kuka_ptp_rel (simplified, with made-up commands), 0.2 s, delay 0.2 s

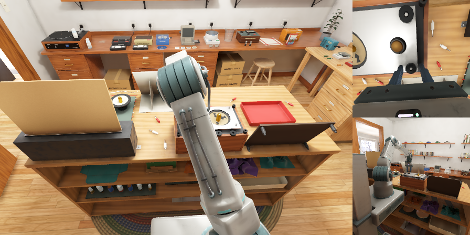R joints -28 44 -34 82 26 62 169, 640 75 168, 1 0 -100, -2 100 0, 44. Torso joints 602. Base. Head -3 45. Camera -5 148 737, 71 -4 -70, -5 -100 0

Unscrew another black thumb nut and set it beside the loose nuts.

PTP_REL {A1 -0.10, A2 0.03, A3 -0.09, A4 -0.07, A5 0.02, A6 0.04, A7 0.31}
GRIP(0.1)
